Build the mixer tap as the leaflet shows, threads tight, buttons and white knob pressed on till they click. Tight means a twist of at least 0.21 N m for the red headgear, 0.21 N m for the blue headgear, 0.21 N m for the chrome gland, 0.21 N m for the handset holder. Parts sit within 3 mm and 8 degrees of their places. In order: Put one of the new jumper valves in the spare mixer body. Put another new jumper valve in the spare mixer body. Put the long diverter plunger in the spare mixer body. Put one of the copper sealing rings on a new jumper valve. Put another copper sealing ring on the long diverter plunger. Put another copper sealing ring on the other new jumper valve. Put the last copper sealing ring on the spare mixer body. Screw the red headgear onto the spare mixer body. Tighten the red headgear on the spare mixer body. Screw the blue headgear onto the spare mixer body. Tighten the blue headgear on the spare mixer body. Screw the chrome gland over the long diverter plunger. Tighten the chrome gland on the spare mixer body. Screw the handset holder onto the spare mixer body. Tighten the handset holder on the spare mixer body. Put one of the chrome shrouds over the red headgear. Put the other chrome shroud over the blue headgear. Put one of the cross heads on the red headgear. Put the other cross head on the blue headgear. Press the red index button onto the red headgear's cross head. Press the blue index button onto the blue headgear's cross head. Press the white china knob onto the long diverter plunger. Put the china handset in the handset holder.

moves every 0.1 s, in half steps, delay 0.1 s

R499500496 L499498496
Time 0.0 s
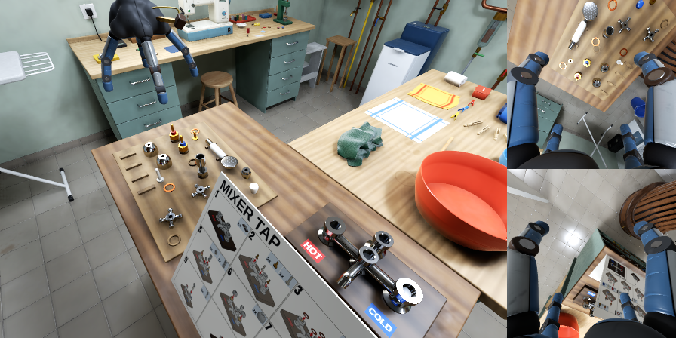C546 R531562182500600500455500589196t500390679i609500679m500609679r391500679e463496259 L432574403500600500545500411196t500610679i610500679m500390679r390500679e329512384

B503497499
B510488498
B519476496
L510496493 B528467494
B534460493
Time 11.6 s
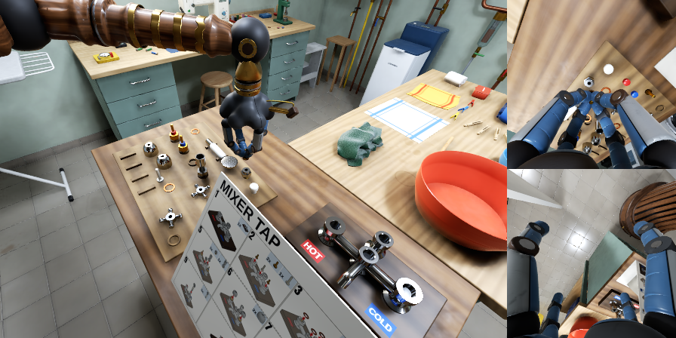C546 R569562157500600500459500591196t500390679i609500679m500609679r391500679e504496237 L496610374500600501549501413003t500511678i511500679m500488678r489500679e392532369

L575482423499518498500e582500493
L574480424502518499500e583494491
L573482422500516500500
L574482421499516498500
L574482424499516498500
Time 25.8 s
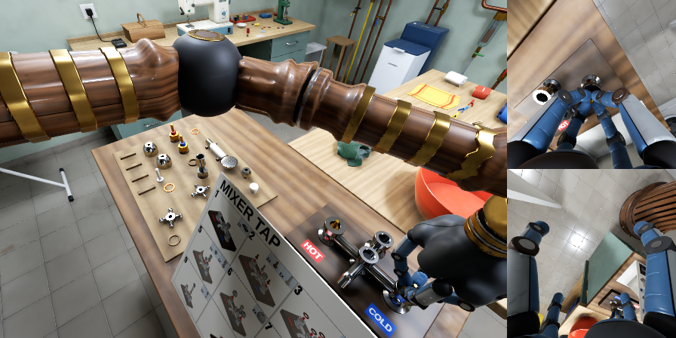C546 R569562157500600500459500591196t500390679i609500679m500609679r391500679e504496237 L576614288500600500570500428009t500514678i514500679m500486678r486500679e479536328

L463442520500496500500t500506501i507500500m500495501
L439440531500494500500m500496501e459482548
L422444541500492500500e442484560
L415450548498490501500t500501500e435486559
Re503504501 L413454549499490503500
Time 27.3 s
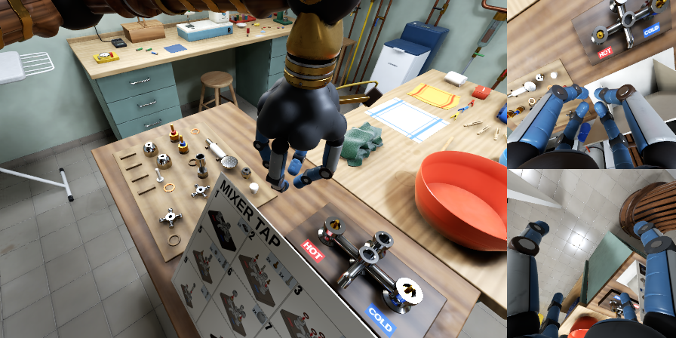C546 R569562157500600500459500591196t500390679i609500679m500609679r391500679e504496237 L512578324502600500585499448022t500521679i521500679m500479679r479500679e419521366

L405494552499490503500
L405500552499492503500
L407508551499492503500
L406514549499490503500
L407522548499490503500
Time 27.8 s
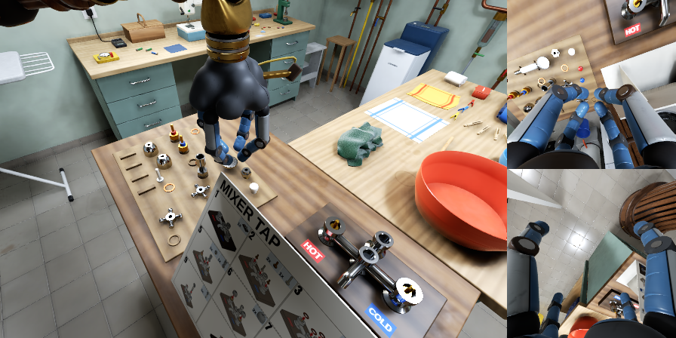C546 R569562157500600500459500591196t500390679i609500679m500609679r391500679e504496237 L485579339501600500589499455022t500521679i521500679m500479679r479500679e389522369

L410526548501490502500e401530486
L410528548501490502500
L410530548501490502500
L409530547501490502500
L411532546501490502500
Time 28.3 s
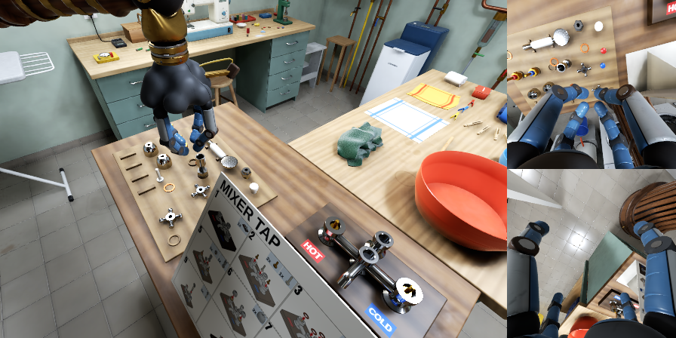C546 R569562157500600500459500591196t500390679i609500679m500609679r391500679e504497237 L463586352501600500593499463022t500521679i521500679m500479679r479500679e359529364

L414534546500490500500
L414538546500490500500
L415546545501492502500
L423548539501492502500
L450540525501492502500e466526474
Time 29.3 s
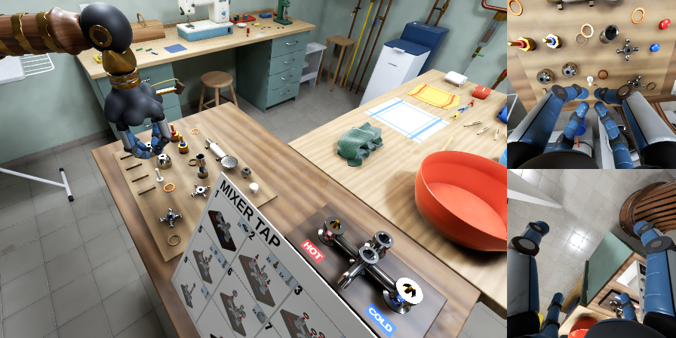C546 R569562157500600500459500591196t500390679i609500679m500609679r391500679e504497237 L430608370500600500597500477022t500521679i521500679m500479679r479500679e328542347

L491536501500494500500e501428509
L496546498502492499500e505484504
L499542498e504512502
L499528498e503520501
L498510497e503512501
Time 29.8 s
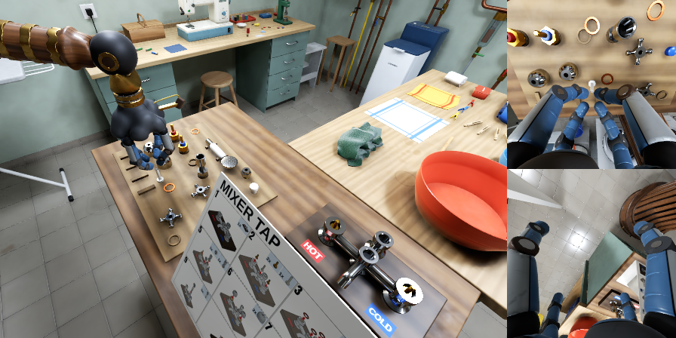C546 R569562157500600500459500591196t500390679i609500679m500609679r391500679e504497237 L429619371500600500598500482022t500521679i521500679m500479679r479500679e328532348

L500502496
hold
hold
hold
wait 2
L499496498
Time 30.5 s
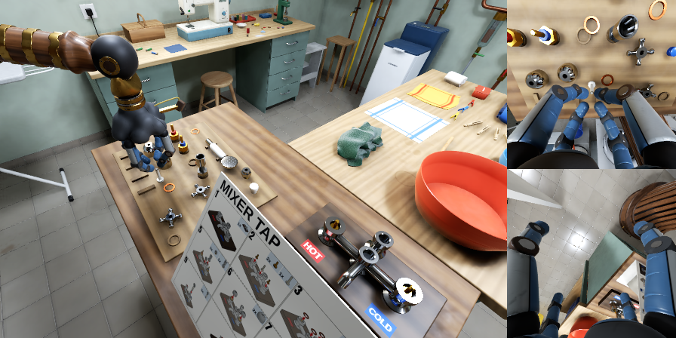C546 R569562157500600500459500591196t500390679i609500679m500609679r391500679e504497237 L429620371500600501598500482022t500521679i521500679m500479679r479500679e328533348

hold
hold
hold
L499508498
L499520498
L498528497498500501500
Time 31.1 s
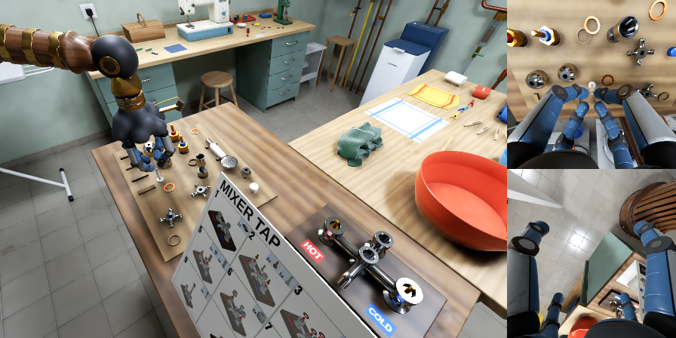C546 R569562157500600500459500591196t500390679i609500679m500609679r391500679e504497237 L429620371500600501598500482022t500521679i521500679m500479679r479500679e328533348

L498530497
L499526498
L499522498
L500516496
L500510496
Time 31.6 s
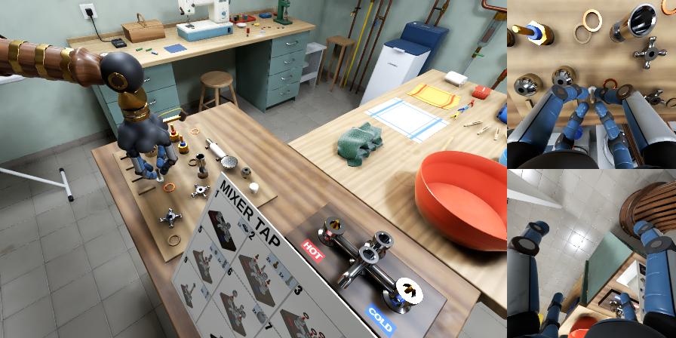C546 R569562157500600500459500591196t500390679i609500679m500609679r391500679e504497237 L429628371500600500598500482022t500521679i521500679m500479679r479500679e329537349

hold
hold
hold
L499498498501502497500t500495500i495500500m500505500r506500500
L499498498501504497500
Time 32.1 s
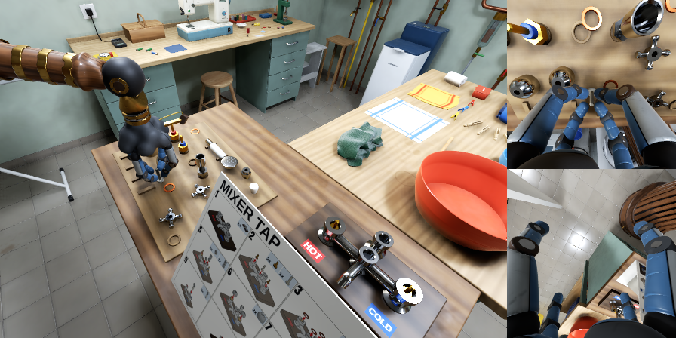C546 R569562157500600500459500591196t500390679i609500679m500609679r391500679e504497237 L429630371500600500598500481022t500520679i521500679m500479679r479500679e329538349

L498498497500500500500t500495500i495500500m500505500r506500500
Lt500495500i495500500m500506500r506500499
Lt500495500i495500500m500505500r506500499
L499498498500502500500t500495500i494500500m500506500r506500500
Lt500499500i494500500r506500500
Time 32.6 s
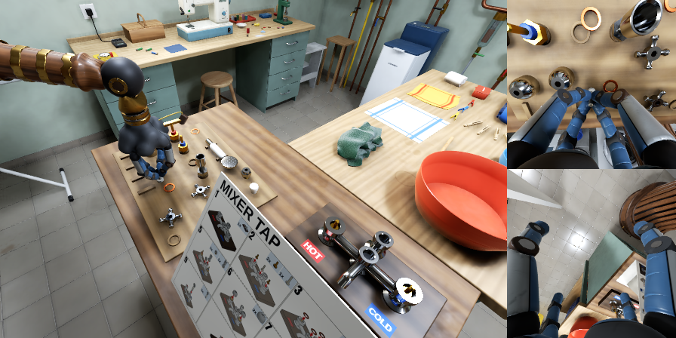C546 R569562157500600500459500591196t500390679i609500679m500609679r391500679e504497237 L429630371500600499598500481006t500513679i514500680m500487680r488500679e329538348

L499494498500498500500t500497498i495500497m500505497r504500497
L499484498t500494496i491500494m500509494r509499494
L502470496t500490494i487500491m500513491r513499491
L518456487t500492495
L538452478m500512493
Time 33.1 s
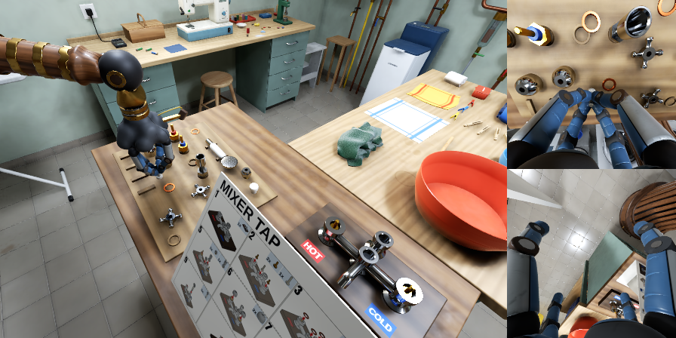C546 R569562157500600500459500591196t500390679i609500679m500609679r391500679e504497237 L429627371500600499598499481004t500511679i512500679m500488679r489500679e329536349

L562458468r512500493e553494534
L581468457500502500500
L591476453
L591480453500502500500
L590482451500502500500
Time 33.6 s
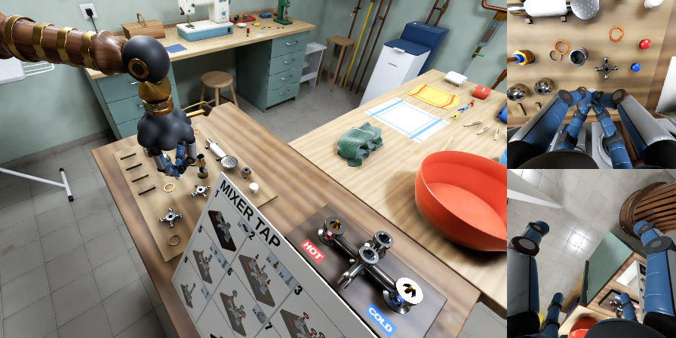C546 R569562157500600500459500591196t500390679i609500679m500609679r391500679e504497237 L450616361500600500598500480003t500511678i512500679m500488679r489500679e344533358

L590484451500502500500
L590486452e603508529
L593486452e605512524
L593486452499502498500
L590486452
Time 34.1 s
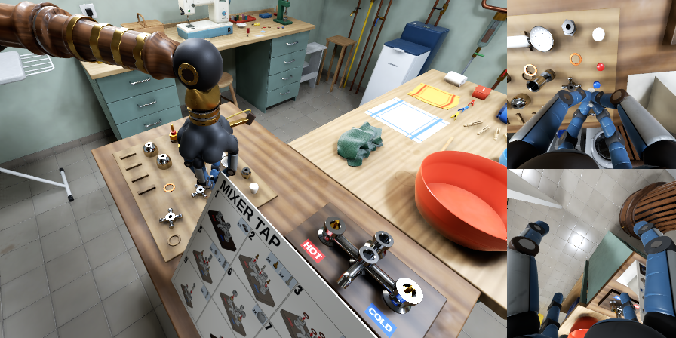C546 R569562157500600500459500591196t500390679i609500679m500609679r391500679e504497237 L476613348500600499598500479003t500511678i512500679m500488679r489500679e371534367

L592486450502502499500
L593486452502502499500
L590486452
L590486452501502497500
L591486453
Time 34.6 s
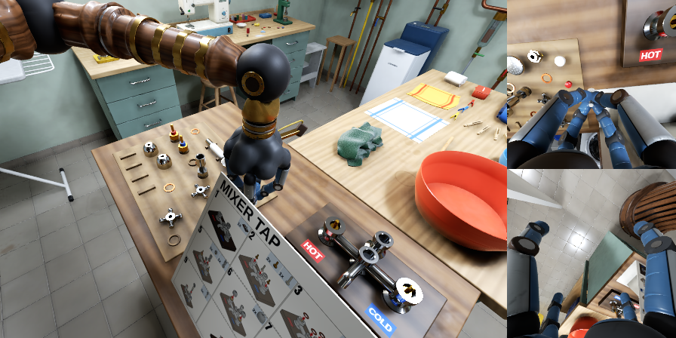C546 R569562157500600500459500591196t500390679i609500679m500609679r391500679e504496237 L502609335499600500597501477003t500511678i512500679m500488679r489500679e401533369

L590486452499502498500e604504480
L592486450e600506476
L592486450501502497500e603500469
L591484453e598498465
L590486452502502499500
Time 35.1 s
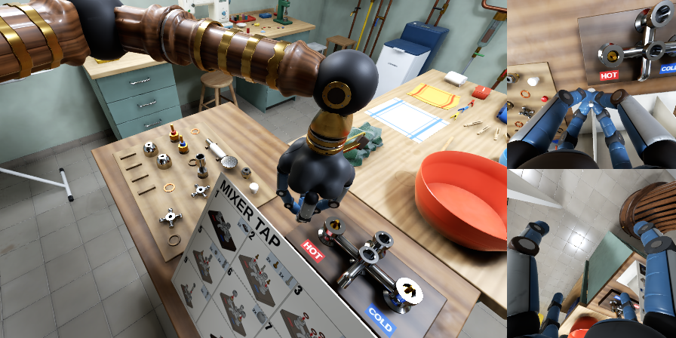C546 R569562157500600500459500591196t500390679i609500679m500609679r391500679e504496237 L526606323500600499597500476003t500511678i512500679m500488679r489500679e429532363

L590488452
L590488451501502497500
L583490456
L574494461501502497500
L562500468
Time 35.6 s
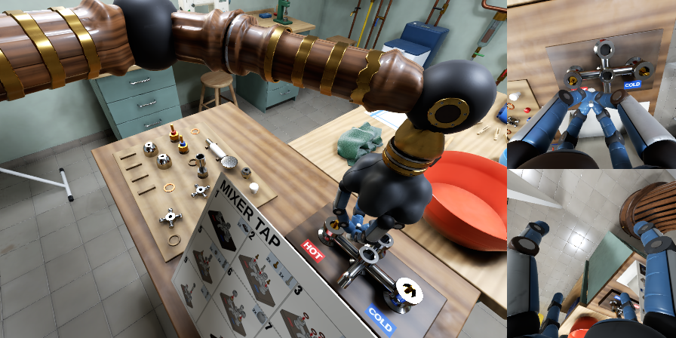C546 R569562157500600500459500591196t500390679i609500679m500609679r391500679e504496237 L553604310499600499597501474003t500511678i512500679m500488679r489500679e455530350

L547506474
L524514486
L504518495
L497512499t500493496m500511494r513500492
hold
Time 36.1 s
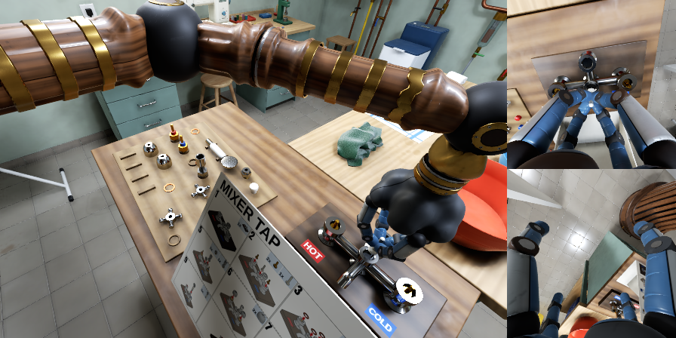C546 R569562157500600500459500591196t500390679i609500679m500609679r391500679e504496237 L562607305500600499596500474003t500511678i512500679m500488679r489500679e464531343

hold
hold
L498506497
L498514497
L498520497
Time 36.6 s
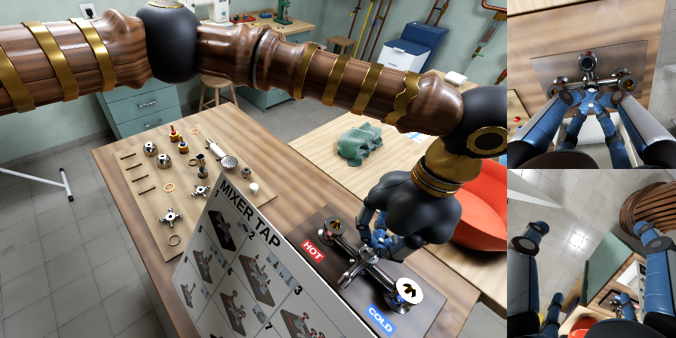C546 R569562157500600500459500591196t500390679i609500679m500609679r391500679e504496237 L562608305500600499596500474003t500511678i512500679m500488679r489500679e464532343

L499520498
L499518498
L496514498
L496512498
L499508498
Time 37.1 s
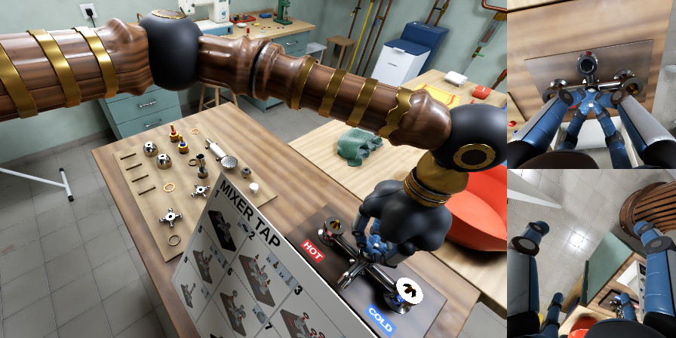C546 R569562157500600500459500591196t500390679i609500679m500609679r391500679e504496237 L562614305500600500596500474003t500511678i512500679m500488679r489500679e464535343

hold
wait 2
Lt500497498i494500496m500506497r507500496
L499496498t500501500i499500500m500501500r501500500
L499494498i501500500m500499500r499500500
L498492497t500501500i501500500m500498500r498500500
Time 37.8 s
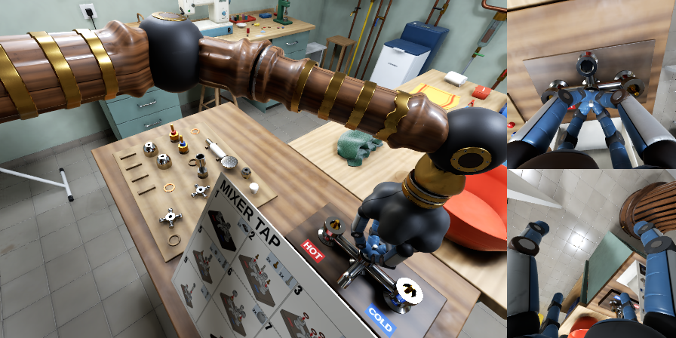C546 R569562157500600500459500591196t500390679i609500679m500609679r391500679e504496237 L562614306500600500596500474005t500512679i513501679m500488679r489501679e464535343

L496480498t500502499i502500499m500498499r498500499
L495466499t500503499i503500499m500497499r497500499
L479454508501498502500t500508500i508500500m500492500r491500500
L459450517502494503500t500513500i513500500m500487500r486500500
L437452530504488502500t500513501i513500501m500487501r486500501e459482533
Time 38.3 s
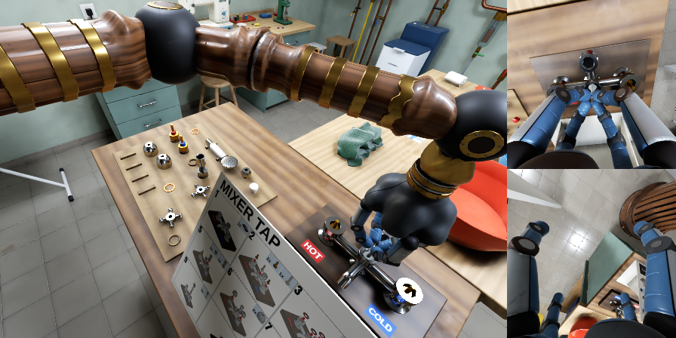C546 R569562157500600500459500591196t500390679i609500679m500609679r391500679e504496237 L560608306500600500597500474014t500517678i517500678m500484678r484501678e463532344

L418458539503482505500e443486541
L411464546504480507500e434486541
L409470547504480507500m500498500
L405478544504480507500
L407476543504480507500
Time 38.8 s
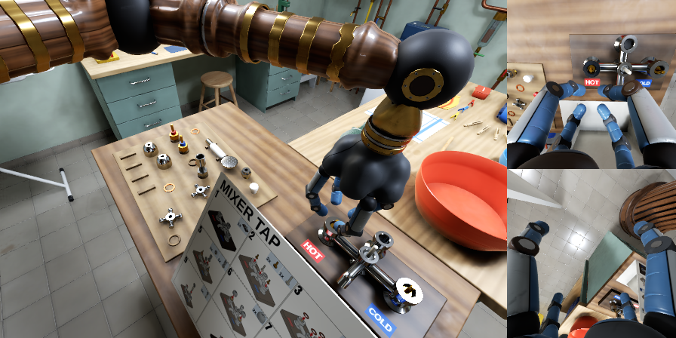C546 R569562157500600500459500591196t500390679i609500679m500609679r391500679e504495238 L539597318497600504599504490040t500530679i530500679m500471679r470501679e445526356

L408474545505480509500
L408476545505480509500
L405476544504480507500
L405476544506480506500
L406476546506480506500
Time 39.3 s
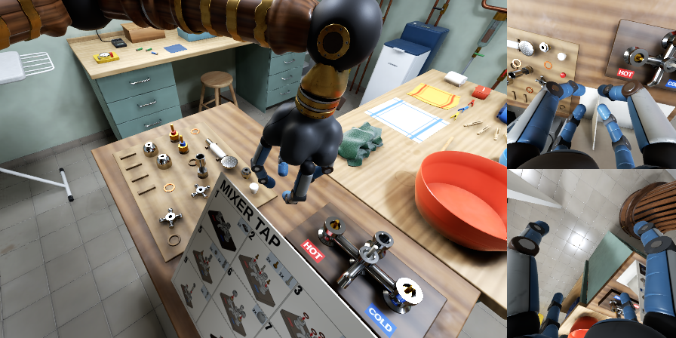C546 R569562157500600500459500591196t500390679i609500679m500609679r391500679e504495237 L513591331491599507599508509040t500530679i530500679m500470679r470501679e422520365

L408476545506480506500e424460510
L408476545507480508500e421438505
L406474546507480508500
L410474548506480506500
L412478555506480506500
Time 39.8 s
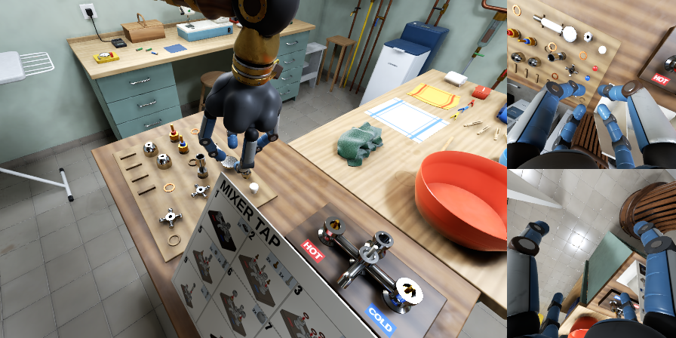C546 R569562157500600500459500591196t500390679i609500679m500609679r391500679e504496237 L487584344485598511595511529040t500530679i530500679m500470679r470501679e398508368

L416478562508480505500
L422478565508482505500
L429480572508482505500
L438484581509480504500
L452488589509480504500
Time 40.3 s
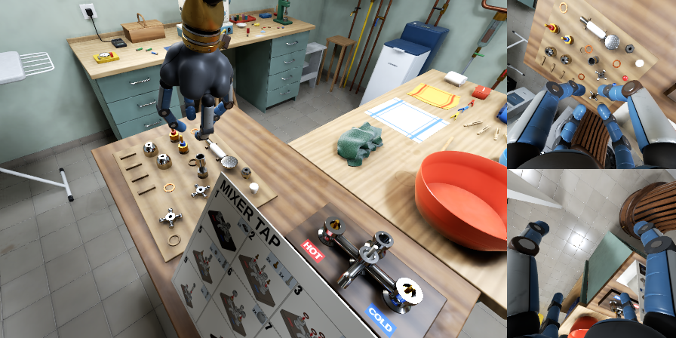C546 R569562157500600500459500591196t500390679i609500679m500609679r391500679e504496237 L464579363479597514588512547040t500530679i530500679m500470679r470501679e375502366

L463496591509482504500
L471520589509482504500e497514502
L478546580511482503500e507532508
L484574559511482503500e513544511
L491592536513482502500e519550512
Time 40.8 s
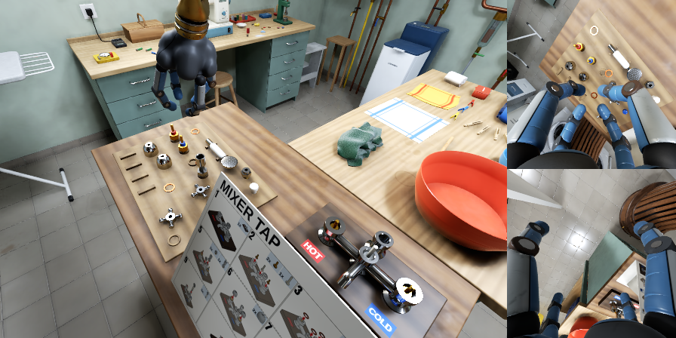C546 R569562157500600500459500591196t500390679i609500679m500609679r391500679e504497237 L454583388474595516577511563040t500530679i530500679m500470679r470501679e369504365

L498600515513482502500e526556513
L501602502513484502500e528560511
L502598496513484502500
L503588494512482500500
L501574495512482500500
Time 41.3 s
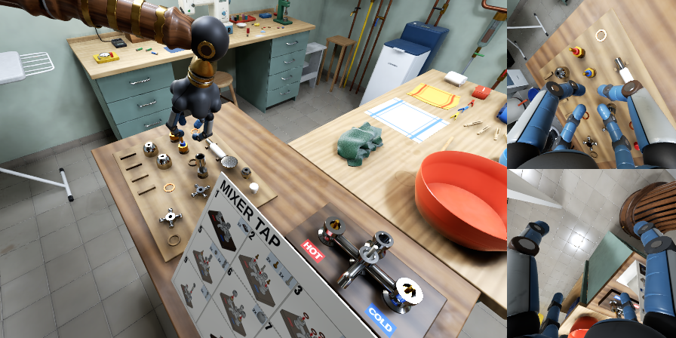C546 R569562157500600500459500591196t500390679i609500679m500609679r391500679e504496237 L452610394468592520564506577040t500530679i530500679m500470679r470501679e374518368

L501560495512484500500
L499542494
L499526494
L500512496
hold
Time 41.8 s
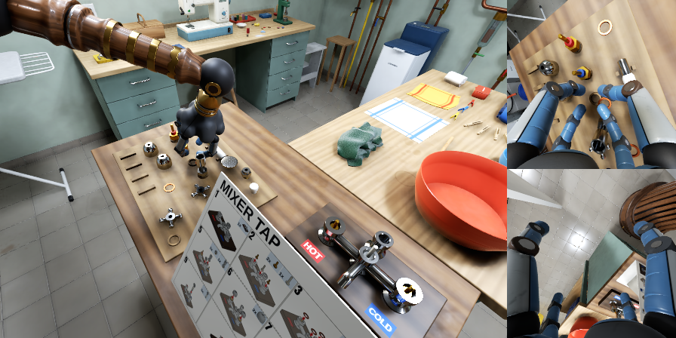C546 R569562157500600500459500591196t500390679i609500679m500609679r391500679e504496237 L452625394465591523555500584040t500530679i530500679m500470679r470501679e378527368

hold
hold
L501508497
L502518499
L499522498
L499522498501498502500
